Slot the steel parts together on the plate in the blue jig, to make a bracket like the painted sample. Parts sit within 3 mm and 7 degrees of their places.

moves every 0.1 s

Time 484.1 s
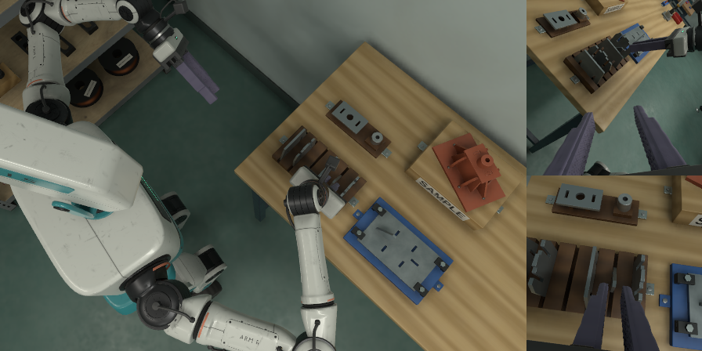C574 R547762320535586536572499431018e526711221 L472734369561560448502434425053e363722418

hold
hold
R504510504
R508520508e502503506
R511528511
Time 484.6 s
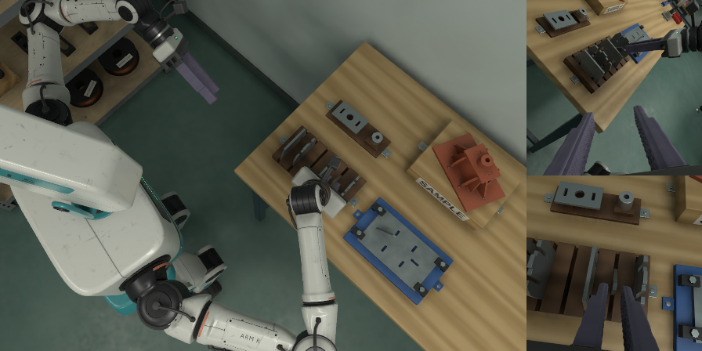C574 R548766322535587536572500431018e527712222 L472734369561560448502434425053e363722418

R513529512
R511527511
R508520508500500500500
R504511504
hold
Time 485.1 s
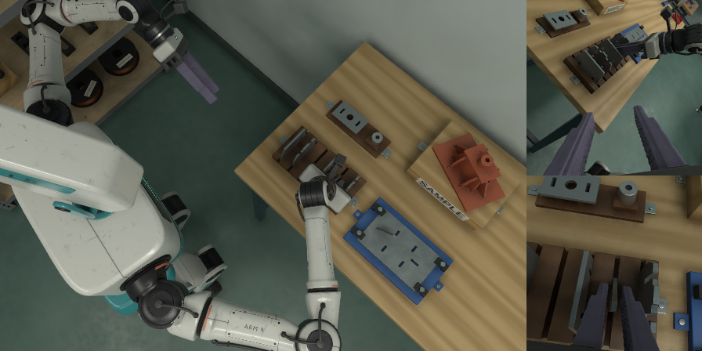C574 R553779327534587536572500431018e528717228 L472733369561560448502434425053e363723418

hold
R500499500500501500482
hold
R501500501
hold
